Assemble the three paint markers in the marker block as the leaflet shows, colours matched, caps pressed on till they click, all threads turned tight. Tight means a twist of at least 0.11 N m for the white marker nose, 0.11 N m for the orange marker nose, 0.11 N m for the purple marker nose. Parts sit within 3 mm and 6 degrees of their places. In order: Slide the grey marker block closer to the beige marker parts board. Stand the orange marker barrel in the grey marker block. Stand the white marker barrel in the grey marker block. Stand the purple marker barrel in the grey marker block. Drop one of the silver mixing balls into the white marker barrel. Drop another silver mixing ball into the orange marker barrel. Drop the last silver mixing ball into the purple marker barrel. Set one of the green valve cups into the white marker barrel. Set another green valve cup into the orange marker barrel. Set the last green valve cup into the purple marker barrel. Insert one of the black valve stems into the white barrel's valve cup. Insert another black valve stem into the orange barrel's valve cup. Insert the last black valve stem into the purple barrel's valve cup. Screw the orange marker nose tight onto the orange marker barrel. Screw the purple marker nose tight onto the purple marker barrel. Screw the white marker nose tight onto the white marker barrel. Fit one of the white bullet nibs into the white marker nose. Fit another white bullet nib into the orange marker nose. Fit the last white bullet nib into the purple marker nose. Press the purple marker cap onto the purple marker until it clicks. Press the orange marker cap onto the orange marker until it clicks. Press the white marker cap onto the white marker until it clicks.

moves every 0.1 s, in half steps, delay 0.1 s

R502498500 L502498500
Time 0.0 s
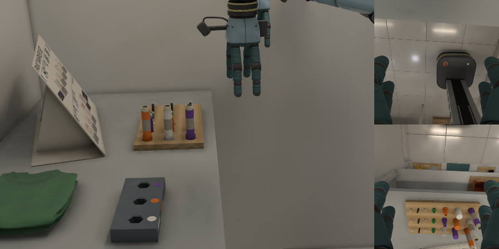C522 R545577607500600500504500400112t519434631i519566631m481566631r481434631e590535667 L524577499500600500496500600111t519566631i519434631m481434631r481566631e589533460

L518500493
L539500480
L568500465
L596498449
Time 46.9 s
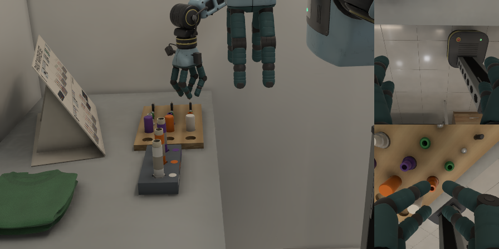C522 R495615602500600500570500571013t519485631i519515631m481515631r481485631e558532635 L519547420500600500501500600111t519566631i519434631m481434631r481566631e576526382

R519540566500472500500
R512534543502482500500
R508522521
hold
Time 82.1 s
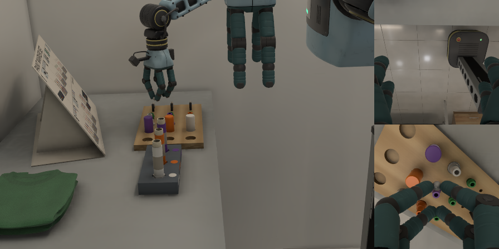C522 R474611589500600501437499578008t519489631i519512631m481506630r481493631e538532626 L519547420500600500501500600111t519566631i519434631m481434631r481566631e575527382

R524462373
R521464371e450492459
R523468371e445490451
R523474371
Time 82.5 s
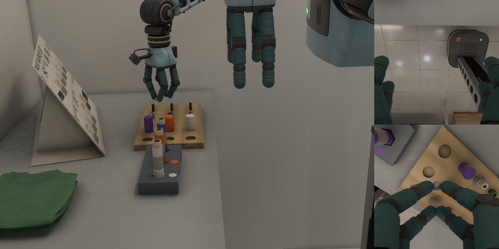C522 R477605569500600501437500578008t519489631i519512631m481506630r481493631e532532621 L519547420500600500501500600111t519566631i519434631m481434631r481566631e575527382

R522482379
R519490392
R516502416
R512512442
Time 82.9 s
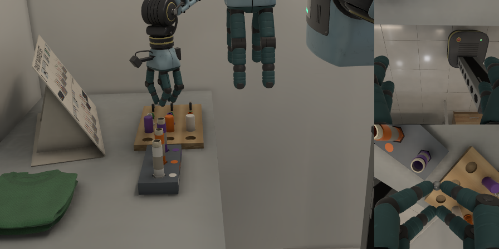C522 R480602550500600501437500578008t519489631i519512631m481506630r481493631e523531613 L519547420500600500501500600111t519566631i519434631m481434631r481566631e576526382

R509514467
R506510483
hold
R502502500
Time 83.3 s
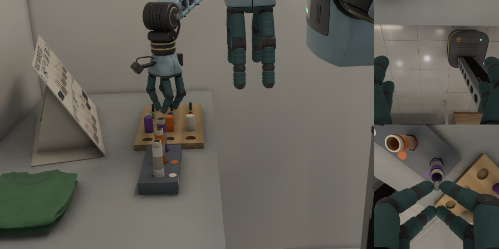C522 R481604544501600500437500578008t519489631i519512631m481506630r481493631e520532608 L519547420500600500501500600111t519566631i519434631m481434631r481566631e576526382

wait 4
R502498504
hold
hold
R502500504
